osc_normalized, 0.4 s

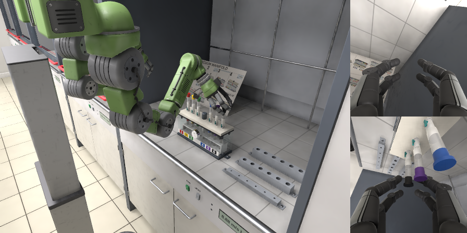R 576 -163 242, 37 -56 -74, 83 55 -1, 26, tips 18 -21 147, 18 21 147, -18 21 147, -18 -20 146. L 510 444 269, 37 21 -91, -50 87 0, 36, tips 19 26 147, 18 -26 147, -18 -26 146, -18 26 147. Base. Camera -160 -802 695, 52 72 -46, 81 -59 -1

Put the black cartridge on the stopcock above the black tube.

[-0.016, -0.070, 0.180, 0.008, 0.002, 0.035, 0.42, 0.000, -0.037, 0.000, 0.000, 0.040, 0.001, 0.000, 0.038, 0.000, 0.000, -0.044, 0.001, 0.000, 0.000, 0.000, 0.000, 0.000, 0.000, 0.42, 0.000, 0.000, 0.000, 0.000, 0.000, 0.000, 0.000, 0.000, 0.000, 0.000, 0.000, 0.000, 0.000, 0.000, 0.000]
